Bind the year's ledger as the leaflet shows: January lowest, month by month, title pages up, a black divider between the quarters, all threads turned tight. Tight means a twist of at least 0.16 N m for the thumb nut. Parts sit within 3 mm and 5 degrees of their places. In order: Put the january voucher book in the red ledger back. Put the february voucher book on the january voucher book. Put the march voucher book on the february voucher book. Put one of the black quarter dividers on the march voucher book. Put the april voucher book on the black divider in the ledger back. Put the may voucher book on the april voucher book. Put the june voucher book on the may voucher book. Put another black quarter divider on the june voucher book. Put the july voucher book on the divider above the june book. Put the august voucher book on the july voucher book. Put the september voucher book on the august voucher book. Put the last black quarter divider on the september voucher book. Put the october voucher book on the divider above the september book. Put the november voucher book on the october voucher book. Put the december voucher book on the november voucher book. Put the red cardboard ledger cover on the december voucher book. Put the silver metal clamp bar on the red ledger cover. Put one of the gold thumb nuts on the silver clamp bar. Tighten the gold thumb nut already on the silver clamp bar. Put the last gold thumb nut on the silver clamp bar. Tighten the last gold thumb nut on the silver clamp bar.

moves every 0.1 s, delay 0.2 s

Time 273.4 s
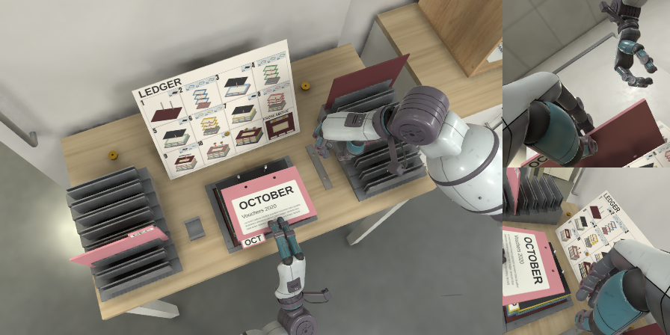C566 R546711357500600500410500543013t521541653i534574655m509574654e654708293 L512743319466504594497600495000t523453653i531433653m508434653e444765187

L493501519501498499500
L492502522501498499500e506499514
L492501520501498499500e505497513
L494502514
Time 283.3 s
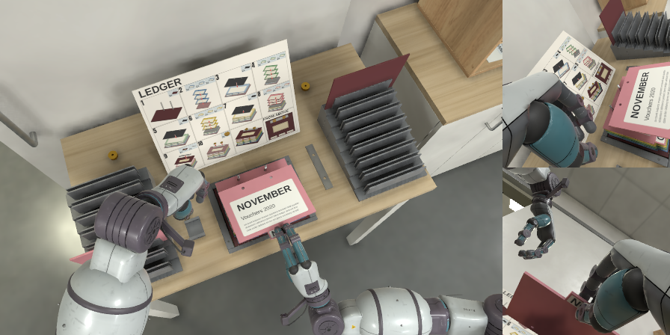C566 R516741315461500592496400498000t523548653i530568653m506567653e654765262 L462711324500600500463500407013t522459653i534425654m509426654e421710206

R492502519501502499500
R491503521500502498500
R492503519e491497507
R494501514500501499500e493496507
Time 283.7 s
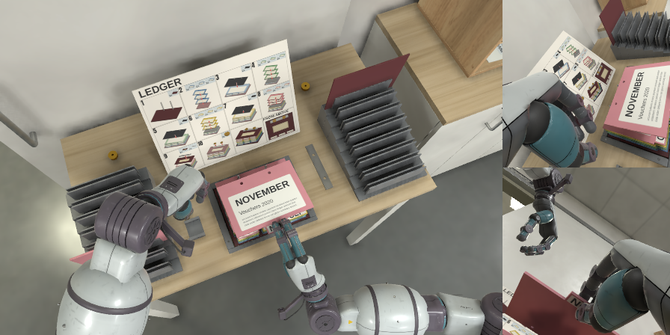C566 R514741321462500593495400497000t523548653i530568653m506567653e650765264 L462711324500600500463500407013t522459653i534425654m509426654e421710206

R497503507
R500507502
R501510499
R500510499
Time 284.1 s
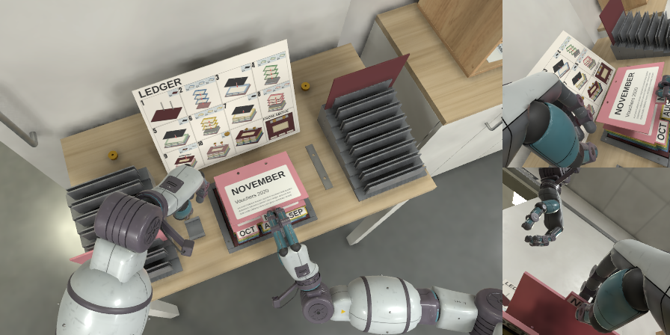C566 R512743326464500593493400498000t523548653i530568653m506567653e648764265 L462711324500600500463500407013t522459653i534425654m509426654e421710206

R500510500
R500509500
R500509500
R500508500
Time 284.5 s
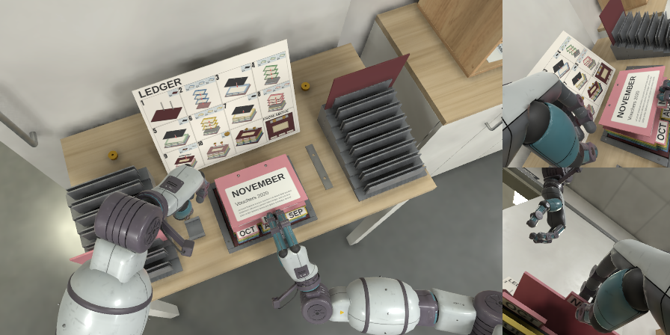C566 R512747326464500593493400498000t523548653i530568653m506567653e648765264 L462711324500600500463500407013t522459653i534425654m509426654e421710206

hold
hold
hold
R499501500498500499500 L493501497500497500500
